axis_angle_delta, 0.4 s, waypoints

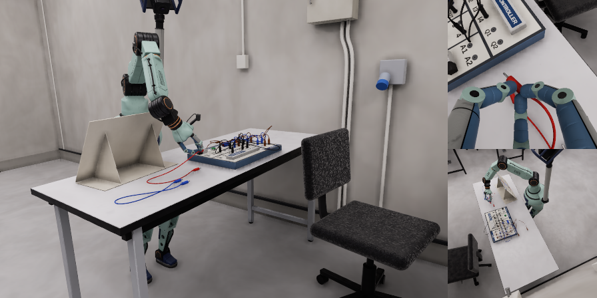R 529 -100 854, 18 60 -78, 54 -73 -43, 5, tips 0 -17 147, 7 2 142, -7 2 142. Base. Camera 1478 -1069 1174, -62 75 -23, 77 63 -3

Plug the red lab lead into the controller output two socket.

position: 0.0 1.4 3.4; rotation: -0.11 -0.65 0.75 29.0; gripper: 0.0; thumb: 0.0 0.0 0.0; index: -0.9 -0.1 -0.5; middle: 0.9 -0.2 -0.5
base: 0.0 0.0 0.0
